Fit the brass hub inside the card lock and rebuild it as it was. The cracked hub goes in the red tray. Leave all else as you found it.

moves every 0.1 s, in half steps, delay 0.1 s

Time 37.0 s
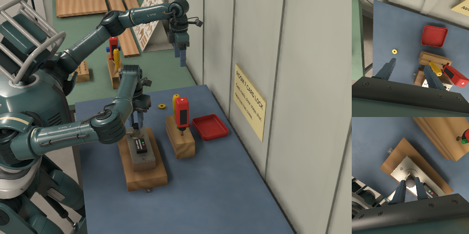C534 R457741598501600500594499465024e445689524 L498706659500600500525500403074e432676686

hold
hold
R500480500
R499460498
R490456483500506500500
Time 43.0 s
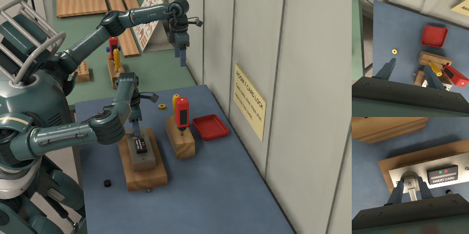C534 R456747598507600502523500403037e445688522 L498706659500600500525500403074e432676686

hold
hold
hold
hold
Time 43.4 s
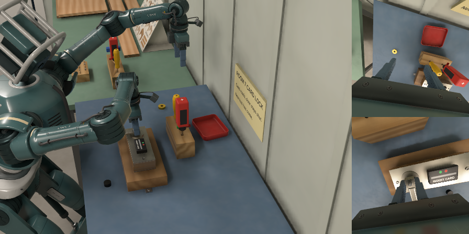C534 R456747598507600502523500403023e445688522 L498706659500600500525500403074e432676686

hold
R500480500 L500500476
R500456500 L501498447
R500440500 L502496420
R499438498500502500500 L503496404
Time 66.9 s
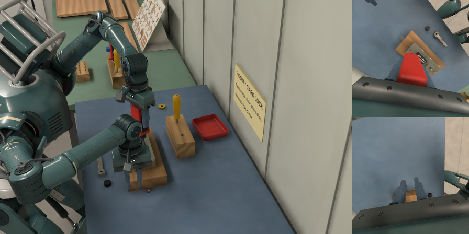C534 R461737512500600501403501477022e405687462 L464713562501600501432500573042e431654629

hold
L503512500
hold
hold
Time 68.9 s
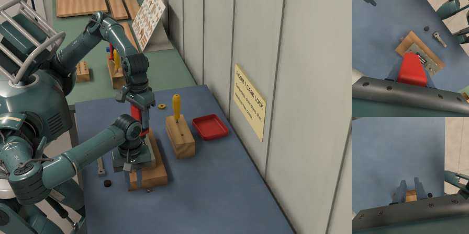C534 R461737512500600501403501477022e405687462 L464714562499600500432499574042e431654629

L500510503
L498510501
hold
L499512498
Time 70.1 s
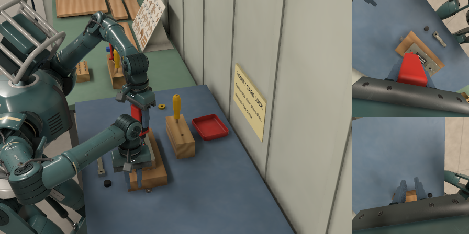C534 R461737512500600501403501477022e405687462 L464713561499600501432499574042e431655628

hold
hold
hold
hold
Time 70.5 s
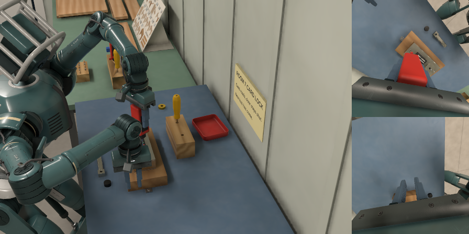C534 R461737512500600501403501477022e405687462 L464713562500600501432499573042e431654629

hold
hold
L501512502
hold
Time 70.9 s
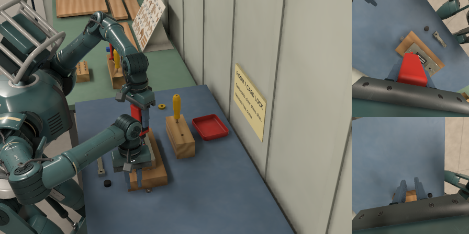C534 R461737512500600501403501477022e405687462 L464713562500600501432499573042e431654629

L503510500
hold
hold
hold
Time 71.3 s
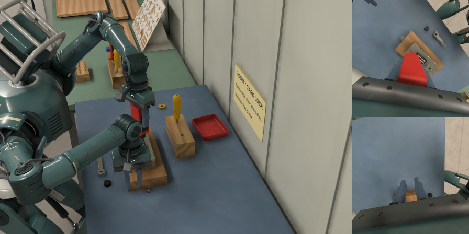C534 R461737512500600501403500477022e405687462 L464713562500600501432499573042e431654629

hold
hold
L500500500
L500490500
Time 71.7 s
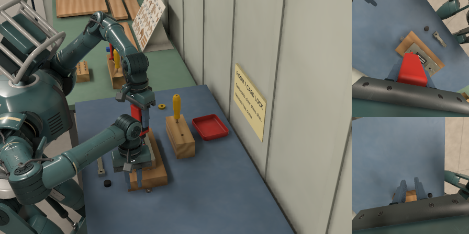C534 R461737512500600501403501477022e405687462 L464713562500600500432499573042e431654629

L501476502
L501464502500502500500
L504466505500512500500
L507474510500524500500
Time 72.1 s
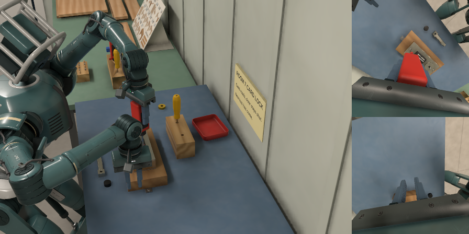C534 R461737512500600501403500477022e405687462 L464709562500600501433499574042e430653628

L513486515500538500500
L517496520500552500500
L520502525500564500500e515510521
L523502528500574500500e516512526
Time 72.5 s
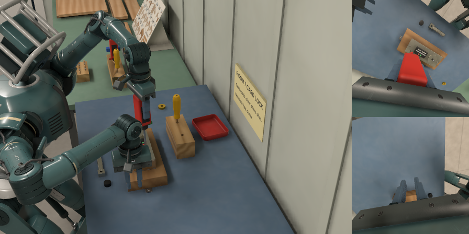C534 R461737512500600501403500477022e405687462 L467706565500600501455499589042e432655631

L524504530500578500500e520518528
L524504530501578502500e520522525
L525504531501580502500e519520526
L525502531500580500500e517520527
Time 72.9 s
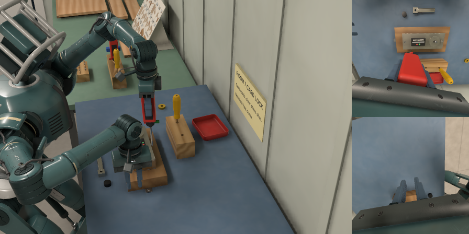C534 R461737512500600501403500477022e405687462 L472707571500600501509499600042e436658636

L522504531500580500500e516520526
L524504530500580500500e515520524
L524504530501580502500e515520521
L524502530500580503500e514520519
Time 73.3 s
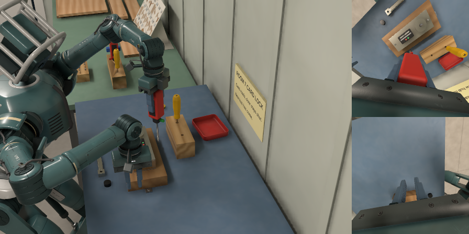C534 R461737512500600501403500477022e405687462 L477708578500600501564499577042e439663642

L524502530498580501500
L524504530500580500500
L524504530500580500500
L524502530500578500500
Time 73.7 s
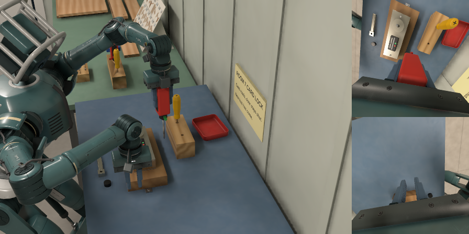C534 R461737512500600501403500477022e405687462 L482709583500600500594500535042e442667646

L524504530500580500500
L524504530500580500500
L522504531501580502500
L524502530501580502500
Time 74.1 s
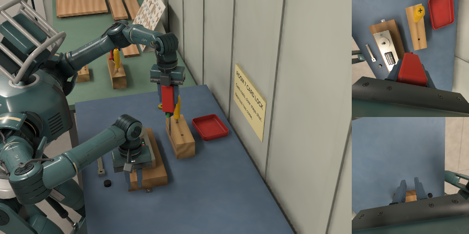C534 R461737512500600501403500477022e405687462 L488710590500600500595500470042e445672650

L524502530500580500500
L524502530500580500500
L521504529500576500500e503508510
L521502526500572500500e501506509
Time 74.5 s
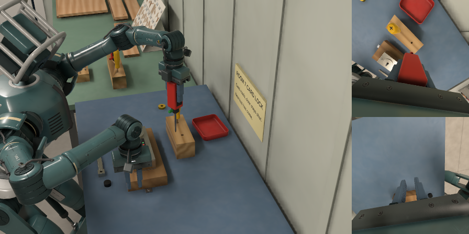C534 R461737512500600501403500477022e405687462 L492711596500600500568500427042e446675652

L518500522500558500500e502506506
L512500516501542502500e501506502
L506500508501524502500e500502497
L501498502500508500500
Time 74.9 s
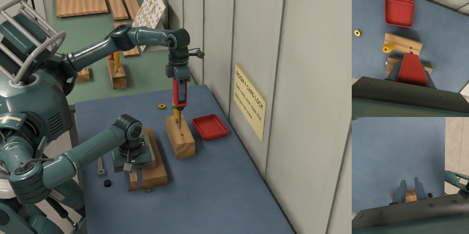C534 R461737512500600501403500477022e405687462 L496712601500600501527501404042e447677654

L499498498
hold
hold
L503512498
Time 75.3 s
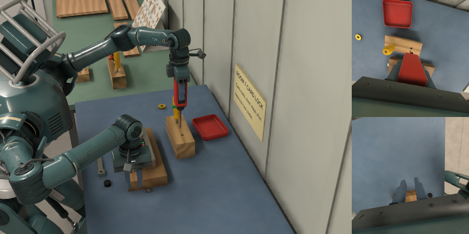C534 R461737512500600501403500477022e405687462 L497712602500600501520501402042e446677654

L506524495
L506530495
L505526496
L502526499
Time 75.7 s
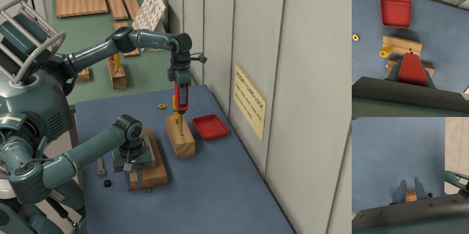C534 R461737512500600501403500477022e405687462 L498716601499600501520501402042e447679654

L500528500
L500536500
L500546500
L500548500
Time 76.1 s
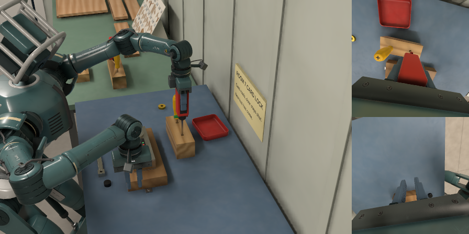C534 R461737512500600501403500477022e405687462 L498723601500600501520501402042e448682655

L499544498
L499534498
L499522498
L502510499497500500500
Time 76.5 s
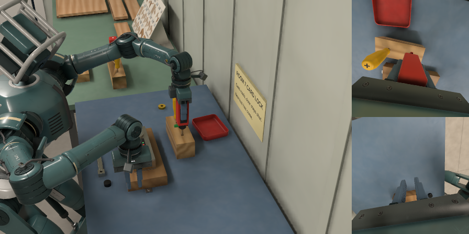C534 R461737512500600501403500477022e405687462 L498733601500600501520501402042e449686657

hold
hold
L500500497
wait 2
L499502498499500498528
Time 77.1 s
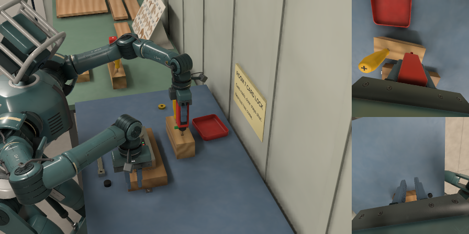C534 R461737512500600501403500477022e405687462 L498734601499600501520501402042e449687657

hold
hold
hold
hold
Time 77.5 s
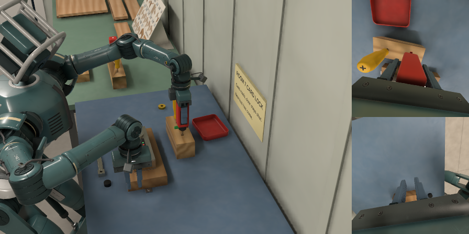C534 R461737512500600501403500477022e405687462 L498735601500600501520501402061e449687658

hold
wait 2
R501500512
R503502535
R506506563e537482528
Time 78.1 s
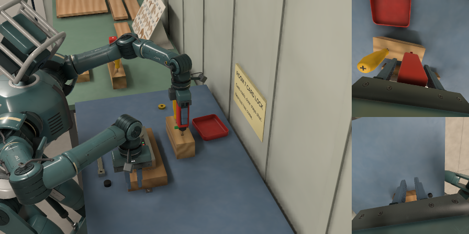C534 R461737513500600501403500477022e405687462 L498735601500600501520501402070e449687658

R506508584e549474541
R506508597500502500500e557472552 L500488500
R508506603 L500466500
R509508605 L500442500
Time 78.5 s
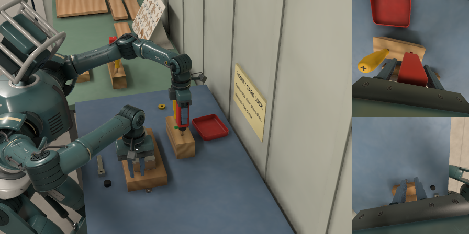C534 R462738527500600500403500477022e415682471 L498735601500600501520501402070e449687658

R509508605 L500424500
R508508600 L500414500
R507506596 L497414502
R505514573e535492559 L488436524500502500474
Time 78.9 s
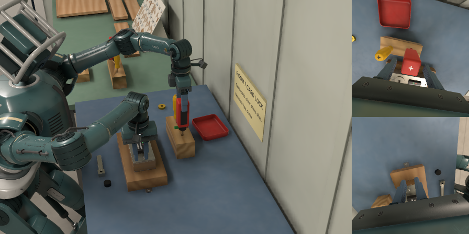C534 R465740552500600500403500477022e428679486 L498719601500600501520501402070e448680654

R504524539 L474474560
R501524514 L464506587500504500500e474500597
R500514503 L459524594
L458532592501504502500
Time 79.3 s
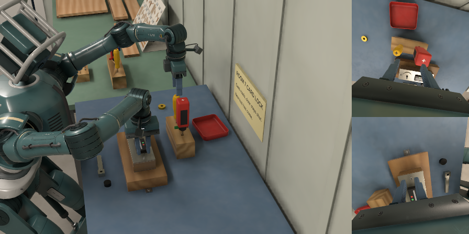C534 R465744562500600501403500478022e434679494 L493711612500600501519500402050e444677665

L459536591501504502500
L460538588
L460538588498504501500
R500500500 L461538590
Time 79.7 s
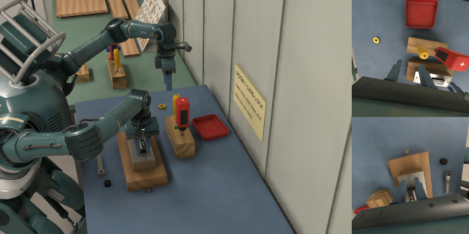C534 R465744562501600501403501477022e434680494 L484719632500600501516501401044e436682686

L461538590501504502500e443526571
L460538588
L460538588500504500500
L461540590500504500500
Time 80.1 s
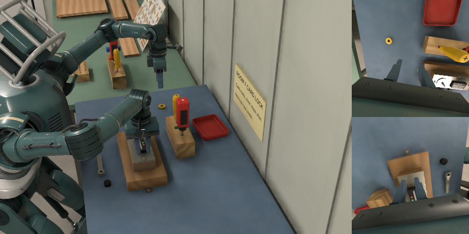C534 R465744562501600501403501477022e434680494 L476727651500600500513500401044e423689702

L461538590
L460538585501502502500
L462536584501504502500
L467532573501504502500
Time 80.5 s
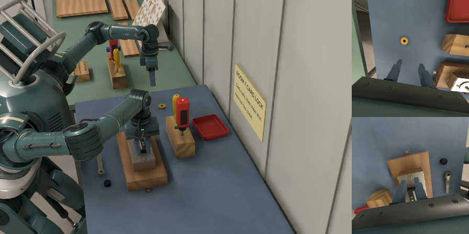C534 R465745562501600501403501477022e434680494 L467735670500600500511500401044e408697713

L474524556
L485514533
L495506513
hold
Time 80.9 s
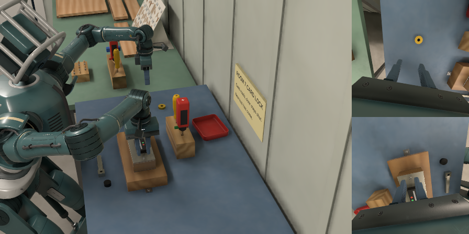C534 R465744562501600501403501477022e434680494 L462741682500600500509500400044e397702717

hold
hold
R500514500
R502526499498500501500
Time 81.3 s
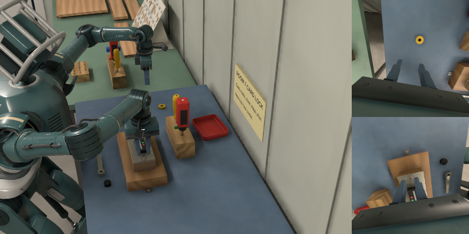C534 R465745562501600501403501477022e434680494 L461741682500600501509501400044e397702717

R500530497
R500524500
R498514501
hold
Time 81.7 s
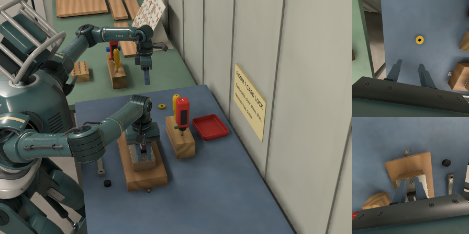C534 R465750562500600500403500477022e435682494 L461741682500600501509501400044e397702717

R500502500
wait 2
R500500500
R500498500500500500497
hold
R500498500500500500497
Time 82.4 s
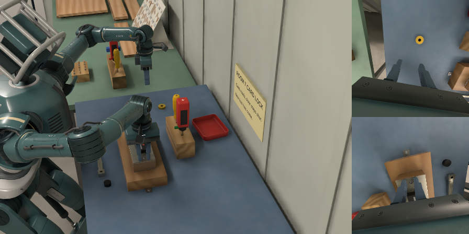C534 R465750562500600500403500477019e435682494 L461741682500600501509501400044e397702717

hold
R500500500500500500497
hold
R500500500500500500497
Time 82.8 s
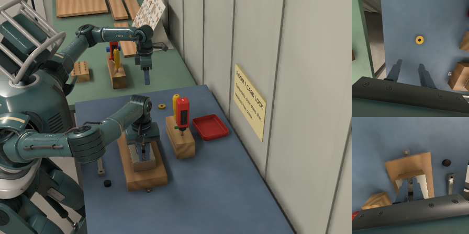C534 R465750562500600500403500477013e435682494 L461741682500600501509501400044e397702717

hold
R500500500500500500497
hold
hold
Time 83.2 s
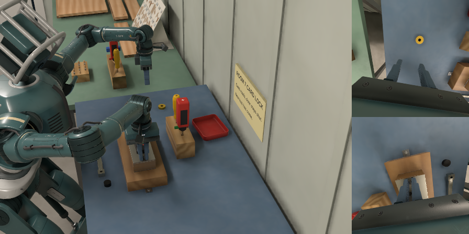C534 R465750562500600500403500477008e435682494 L461741682500600501509501400044e397702717

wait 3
R502500499500490500500
R501498502500478500500
R501498502500476500500
R501498502502480499500
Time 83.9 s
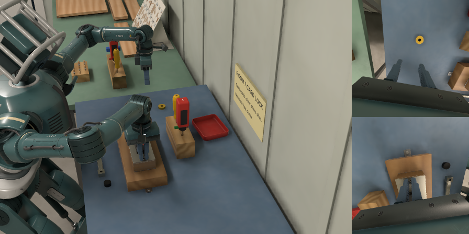C534 R465750562500600500405500468008e435682494 L461741682500600501509501400044e397702717

R501498502502488499500
hold
hold
hold
R501496502
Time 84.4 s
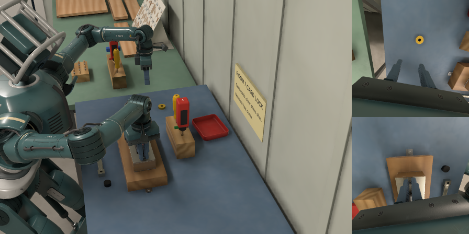C534 R465750562500600500408500461008e435683494 L461741682500600501509501400044e397702717

R501492502
R500482500
R499476498
R502472489500504500500
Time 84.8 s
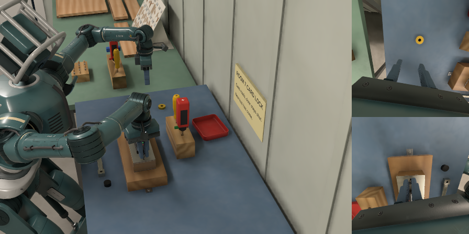C534 R465747562500600501408501461008e435682494 L461741682500600501509501400044e397702717

R504476478500512500500
R509498464500520500500
R511528457498522501500
R508550467498518501500e494516482
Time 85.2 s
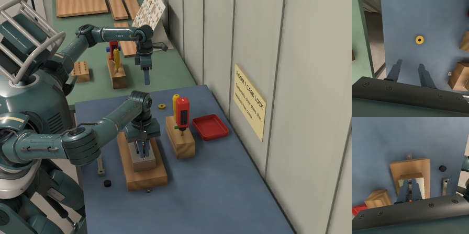C534 R466745556500600500404501471008e432681490 L461741682500600501509501400044e397702717

R503558480500510500500e500518490
R501554492
R500544497500502500500
R500530500
